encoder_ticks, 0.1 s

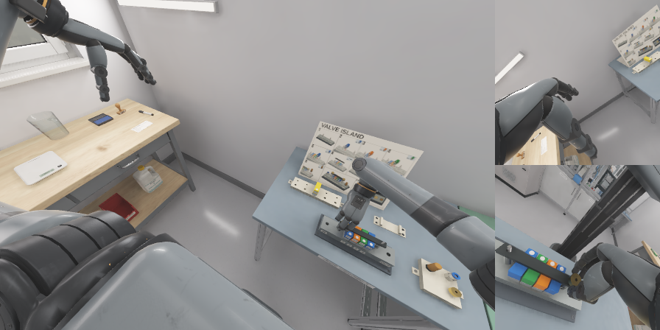R joints 64 33 -72 63 104 -99 -131, 541 -146 106, 1 1 -100, -99 16 -1, 24, tips 17 26 124, 25 66 125, 6 68 125, -13 40 67. L joints -40 75 85 120 101 -98 11, 330 509 552, 0 0 -100, -100 0 0, 96, tips 17 13 122, 29 -106 123, 6 -107 125, -18 -107 121. Torso joints 817. Base. Camera 119 41 721, 58 35 -73, 51 -86 0
2774,2419,1229,2759,3233,927,563,24,17,26,124,25,66,125,6,68,125,-13,40,67,1596,2905,3013,3418,3195,937,2173,96,17,13,122,29,-106,123,6,-107,125,-18,-107,121,817,0,0,2048

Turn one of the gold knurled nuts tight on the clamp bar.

2812,2383,1158,2769,3172,872,385,15,18,36,121,25,62,123,6,64,123,-13,40,66,1597,2908,3016,3417,3197,934,2175,96,17,13,122,29,-106,123,6,-107,125,-18,-107,121,816,0,0,2048
